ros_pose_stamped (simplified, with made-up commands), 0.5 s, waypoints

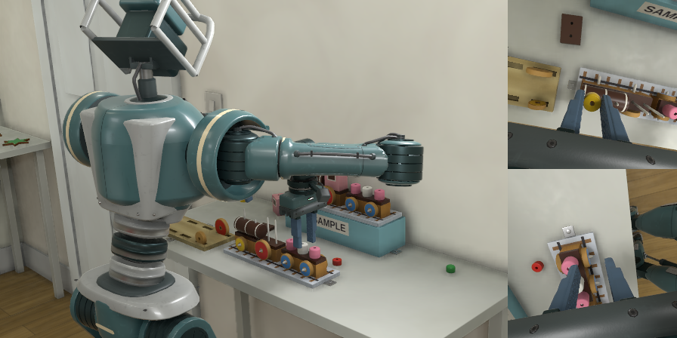R 297 -186 114, -1 0 -100, -100 10 1, 35. L 374 75 152, 23 -3 -97, -10 -99 0, 23. Base. Camera -914 -1175 762, 70 66 -29, 67 -74 -6
right_pose: {position: {x: 0.2971, y: -0.1858, z: 0.1141}, orientation: {x: 0.671, y: -0.741, z: -0.003, w: 0.003}}
right_gripper: {position: 0.0351}
left_pose: {position: {x: 0.3735, y: 0.0746, z: 0.1516}, orientation: {x: 0.992, y: -0.050, z: 0.116, w: 0.008}}
left_gripper: {position: 0.0230}
base: {forward: 0.0000, left: 0.0000, turn_left: 0.000}

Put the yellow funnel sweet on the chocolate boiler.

right_pose: {position: {x: 0.2962, y: -0.1909, z: 0.1122}, orientation: {x: 0.671, y: -0.741, z: -0.002, w: 0.005}}
left_pose: {position: {x: 0.3627, y: 0.0668, z: 0.1457}, orientation: {x: 0.993, y: -0.051, z: 0.110, w: 0.005}}
left_gripper: {position: 0.0205}
